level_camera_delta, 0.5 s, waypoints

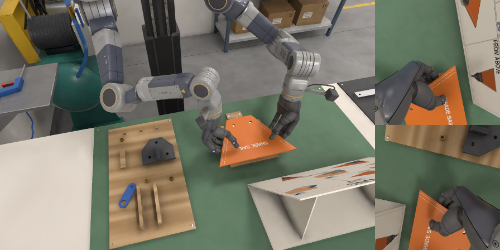R 112 631 405, 75 61 -26, -62 78 4, 30, tips 15 24 124, 21 69 125, 4 69 125, -12 70 122, -28 72 109. L 262 626 439, -55 62 -55, -57 -77 -29, 30, tips 15 -24 125, 21 -69 125, 4 -69 125, -12 -70 122, -27 -72 109. Base. Camera 699, -3 78 62, 100 3 0

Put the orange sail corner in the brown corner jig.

R510521504494500499501t500501500i500500500m500500500l501500500 L510521504495500498499t500500500i500500500m500500500r500500500l499501500 B500500500
